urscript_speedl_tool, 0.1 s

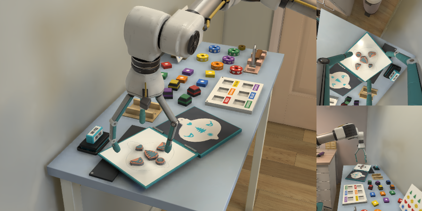R -35 558 810, -5 99 14, -88 -11 46, 120, tips 0 -66 200, 57 33 200, -57 33 200. Base. Camera 648, 0 50 87, 100 0 0

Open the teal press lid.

speedl(in_tool([-0.075, -0.028, -0.038, -0.45, 0.66, 0.49]), a=5)
rq_move(79)
set_thumb([0.000, 0.000, 0.000])
set_index([0.000, 0.000, 0.000])
set_middle([0.000, 0.000, 0.000])
set_base([0.000, 0.000, 0.00])
